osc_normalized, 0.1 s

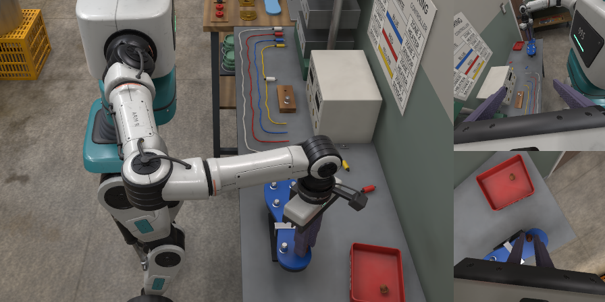R 402 -527 97, 0 -1 -100, -74 -67 0, 25. L 318 175 362, 18 -73 -66, -98 -14 -11, 128. Base. Camera 185 -1132 956, 6 73 -69, 100 -8 0

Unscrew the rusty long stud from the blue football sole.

[0.001, 0.000, -0.003, 0.000, 0.008, -0.334, 0.61, 0.000, 0.000, 0.000, 0.000, 0.000, 0.000, -1.00, 0.000, 0.000, 0.000]
